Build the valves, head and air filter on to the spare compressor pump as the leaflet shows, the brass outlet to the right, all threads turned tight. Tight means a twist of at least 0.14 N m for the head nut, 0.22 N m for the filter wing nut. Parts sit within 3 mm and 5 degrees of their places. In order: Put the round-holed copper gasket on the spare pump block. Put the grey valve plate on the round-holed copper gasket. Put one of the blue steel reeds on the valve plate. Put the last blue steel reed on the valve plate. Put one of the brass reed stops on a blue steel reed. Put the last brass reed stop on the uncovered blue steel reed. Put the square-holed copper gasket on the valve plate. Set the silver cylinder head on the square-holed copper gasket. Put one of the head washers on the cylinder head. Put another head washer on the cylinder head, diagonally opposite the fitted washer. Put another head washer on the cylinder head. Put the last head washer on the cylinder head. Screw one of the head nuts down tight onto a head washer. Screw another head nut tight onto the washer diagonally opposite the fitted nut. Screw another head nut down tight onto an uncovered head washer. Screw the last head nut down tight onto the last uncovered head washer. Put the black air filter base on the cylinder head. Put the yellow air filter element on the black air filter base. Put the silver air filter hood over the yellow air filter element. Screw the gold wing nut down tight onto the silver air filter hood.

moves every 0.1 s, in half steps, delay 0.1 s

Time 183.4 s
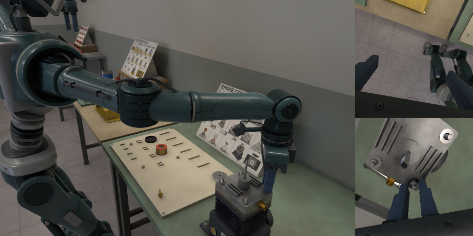C524 R554603380501600500514500599017e479546374 L371526580499600501559501420110e305488548

R500500500500384500500
R500500500500386500500
R500500500500384500500
R500500500500384500500
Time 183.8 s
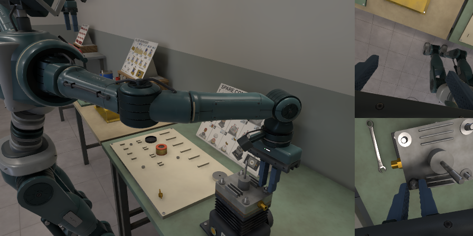C524 R554603380501600500437500578017e479546374 L371526580499600501559501420110e305488548

R500500500502386501500
R500500500502386501500
R500500500500384500500
R500500500500384500500
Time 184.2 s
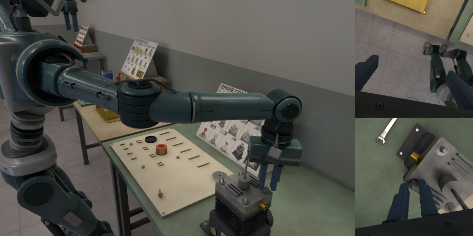C524 R554603380500600501400500507017e479546374 L371526580499600501559501420110e305488548

R500500500500384500500
R500506500500400500500
R500514500501430498500
R500514500500460500500
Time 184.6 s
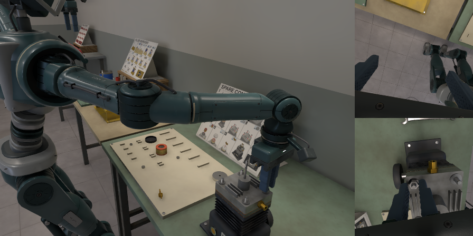C524 R554604380500600500425501434017e479546374 L371526580499600501559501420110e305488548

hold
R500502500500496500500
hold
hold
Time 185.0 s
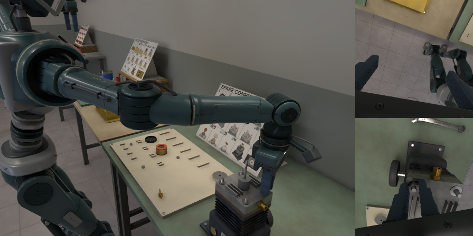C524 R554606380501600500438501421017e479547374 L371526580499600501559501420110e305488548

R500500500500500500483
hold
hold
hold
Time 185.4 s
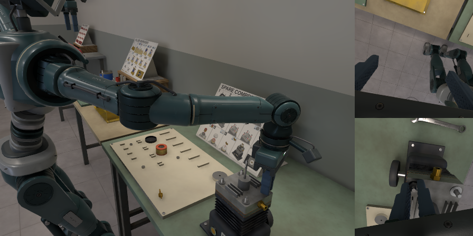C524 R554606380501600501438501421012e479547374 L371526580499600501559501420110e305488548

R500500500500524500500
R500500500500568500500e503490499
R500500500500600500500
R500500500500610500500
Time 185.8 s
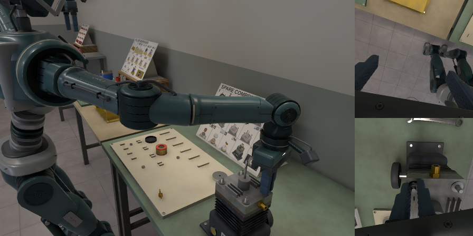C524 R554605380501600501423501436012e479546374 L371526580499600501559501420110e305488548

R500500500500612500500
R500500500500612500500
R500500500500614500500
R500500500500614500500
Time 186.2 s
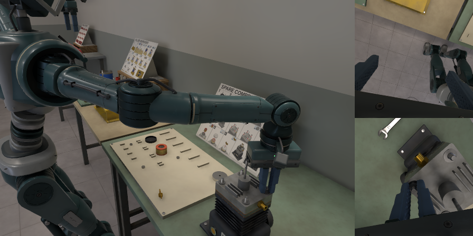C524 R554605380501600501400501500012e479546374 L371526580499600501559501420110e305488548

R500500500500612500500
R500500500502612501500
R500500500502614501500
R498500499500612500500
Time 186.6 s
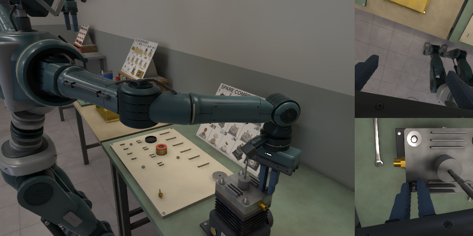C524 R554606380501600500431500572012e479546374 L371526580499600501559501420110e305488548

R498500499500612500500
R498500499499612502500
R500500500499612502500
R500500500500612500500
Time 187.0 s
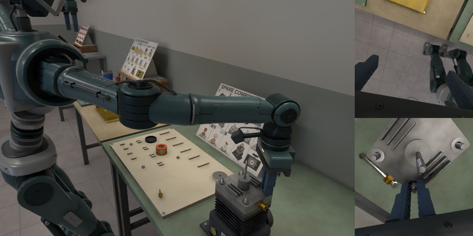C524 R554606380501600501514499599012e479546374 L371526580499600501559501420110e305488548

R500500500500614500500
R500500500500612500500
R500500500500612500500
R500500500500612500500
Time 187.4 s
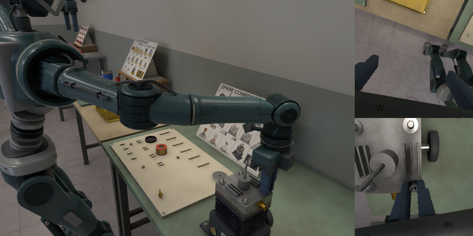C524 R554606380501600500581499558012e479547374 L371526580499600501559501420110e305488548

R500500500500614500500
R500500500500612500500e498494499
R500500500500612500500
R500500500502612501500
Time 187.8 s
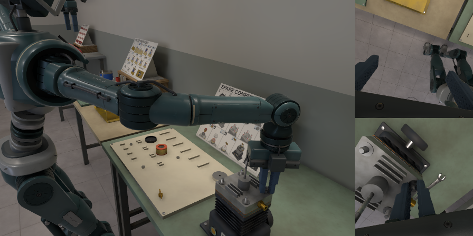C524 R554606380501600500598499482012e479547374 L371526580499600501559501420110e305488548

R500500500502612501500
R500500500500612500500
R500500500500590500500
R500500500500546500500
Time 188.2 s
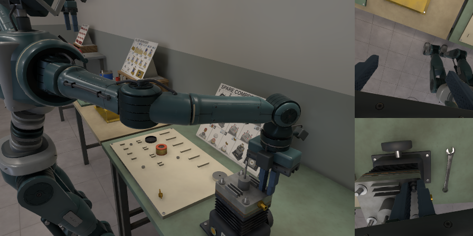C524 R554606380501600501555500417012e479546374 L371526580499600501559501420110e305488548

hold
hold
R500500500500500500510
R500500500500500500505
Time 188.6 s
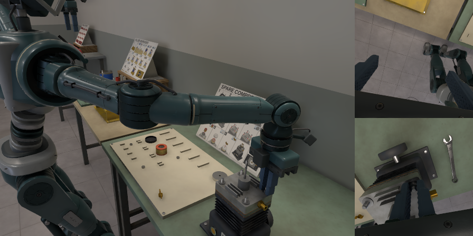C524 R554606380501600501537500407012e479547374 L371526580499600501559501420110e305488548

hold
hold
R500498500500498500500
R500492500500484500500
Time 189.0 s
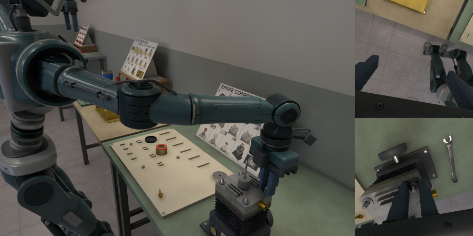C524 R554606380501600501537500407017e479547374 L371526580499600501559501420110e305488548

R500486500500464500500
R500488500500430500500
R500496500500402500500
R500500500500388500500
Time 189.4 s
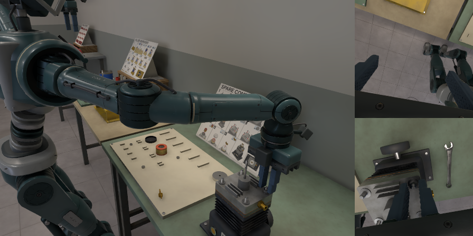C524 R554604380501600501553500415017e479546374 L371526580499600501559501420110e305488548

R500500500500386500500
R500500500500384500500
R500500500500384500500
R500500500500386500500
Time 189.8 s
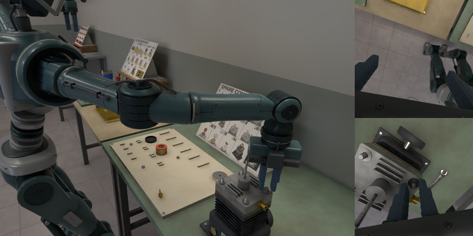C524 R554604380501600501598500478017e479546374 L371526580499600501559501420110e305488548

R500500500500386500500
R500502500500384500500e501490498
R500502500501384498500
R500498500501384498500
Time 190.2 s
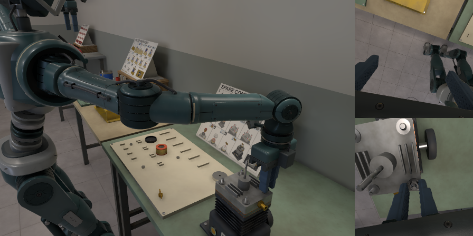C524 R554604380500600500576500565017e479546374 L371526580499600501559501420110e305488548

R500500500500386500500
R500500500500386500500
R500500500500384500500
R500500500500386500500
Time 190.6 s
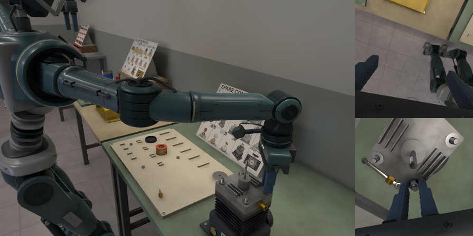C524 R554604380501600501504499600017e479545374 L371526580499600501559501420110e305488548

R500500500500386500500
R500500500500384500500
R500500500500384500500
R500500500500384500500
